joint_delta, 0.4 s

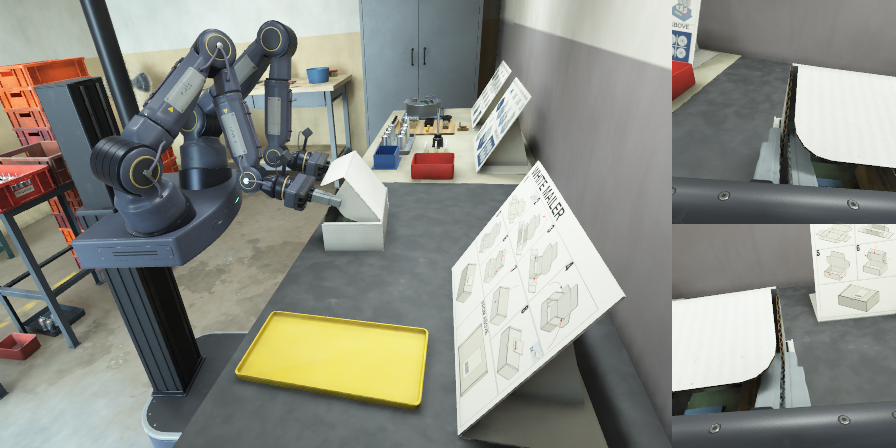R joints -63 73 -35 128 44 -60 17, 491 -69 137, 95 -11 -29, -12 -99 -3, 2. L joints -13 56 -11 133 7 -81 -9, 509 139 137, 96 -6 -28, -5 -100 3, 6. Torso joints 574. Base. Camera 609 -971 541, -12 88 -46, 99 9 -9

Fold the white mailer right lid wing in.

R500497500499500506496498 L499497501508502500500514 B500500500
